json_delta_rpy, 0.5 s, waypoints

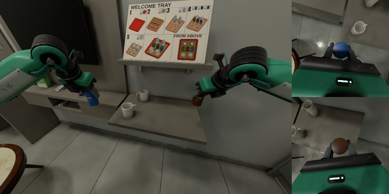R 532 -245 954, 60 11 -79, 18 -98 0, 43. L 526 246 959, 42 -7 -90, -18 -98 -1, 43. Base. Head 0 32. Camera 143 -1 1184, 85 0 -53, 0 -100 0

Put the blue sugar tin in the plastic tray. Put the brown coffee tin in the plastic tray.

{"right": {"position": {"x": 0.4, "y": -0.2, "z": -0.5}, "rotation": {"roll": -0.1, "pitch": 0.0, "yaw": 0.0}, "grip": 0.30}, "left": {"position": {"x": 0.5, "y": 0.3, "z": -0.3}, "rotation": {"roll": -0.1, "pitch": 0.0, "yaw": 0.0}, "grip": 0.30}, "base": {"forward": -14.1, "left": 81.2, "turn_left": 3.5}}
